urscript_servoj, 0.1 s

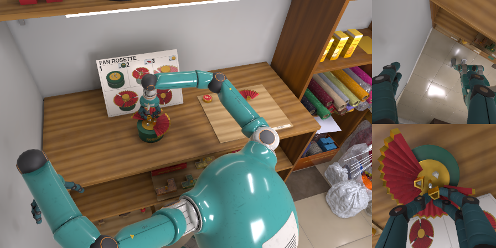R joints 132 41 -82 73 99 -91 13, 597 -27 106, 13 -3 -99, 66 75 6, 7, tips 0 -14 145, 12 16 147, -12 5 146. L joints 61 135 -26 94 -50 99 -88, 362 503 237, 0 0 -100, 0 -100 0, 126, tips 0 75 145, 12 -74 147, -12 -74 147. Torso joints 358. Base. Camera -184 494 1089, 47 -47 -74, -67 -74 5
servoj([2.2953, 0.7069, -1.4268, 1.2821, 1.7210, -1.5938, 0.2268]) # right
rq_move(241) # right
set_thumb([0.000, -0.014, 0.145]) # right
set_index([0.012, 0.016, 0.147]) # right
set_middle([-0.012, 0.005, 0.146]) # right
servoj([1.0681, 2.3631, -0.4473, 1.6329, -0.8809, 1.7224, -1.5384]) # left
rq_move(0) # left
set_thumb([0.000, 0.075, 0.145]) # left
set_index([0.012, -0.074, 0.147]) # left
set_middle([-0.012, -0.074, 0.147]) # left
set_torso([0.358])
set_base([0.000, 0.000, 0.0000])

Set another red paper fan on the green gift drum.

servoj([2.2819, 0.7072, -1.4287, 1.2909, 1.7126, -1.5824, 0.2324]) # right
rq_move(255) # right
set_thumb([0.000, -0.010, 0.145]) # right
set_index([0.012, 0.009, 0.145]) # right
set_base([0.000, 0.000, -0.0001])
